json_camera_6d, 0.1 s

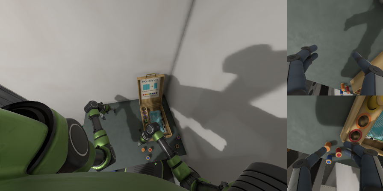R 6 382 819, 0 57 82, 81 -48 34, 43, tips 0 -31 145, 12 30 146, -12 30 147. L -315 180 912, 0 58 82, 82 -46 33, 89, tips 0 53 146, 12 -53 147, -12 -52 147. Base. Camera 1016, 0 -58 -82
{"right": {"position": [0.006, 0.382, 0.819], "rotation": [-0.589, -0.661, 0.465, 0.808, -0.483, 0.337], "gripper": 0.043, "thumb": [0.000, -0.031, 0.145], "index": [0.012, 0.030, 0.146], "middle": [-0.012, 0.030, 0.147]}, "left": {"position": [-0.315, 0.180, 0.912], "rotation": [-0.566, -0.672, 0.477, 0.824, -0.464, 0.325], "gripper": 0.089, "thumb": [0.000, 0.053, 0.146], "index": [0.012, -0.053, 0.147], "middle": [-0.012, -0.052, 0.147]}, "base": [0.000, 0.000, 0.000]}

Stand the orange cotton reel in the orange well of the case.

{"right": {"position": [0.000, 0.413, 0.812], "rotation": [-0.733, -0.555, 0.394, 0.680, -0.598, 0.423], "gripper": 0.043, "thumb": [0.000, -0.031, 0.145], "index": [0.012, 0.030, 0.146], "middle": [-0.012, 0.030, 0.146]}, "left": {"position": [-0.315, 0.180, 0.912], "rotation": [-0.566, -0.672, 0.477, 0.824, -0.464, 0.325], "gripper": 0.089, "thumb": [0.000, 0.054, 0.146], "index": [0.012, -0.053, 0.147], "middle": [-0.012, -0.053, 0.147]}, "base": [0.000, 0.000, 0.000]}
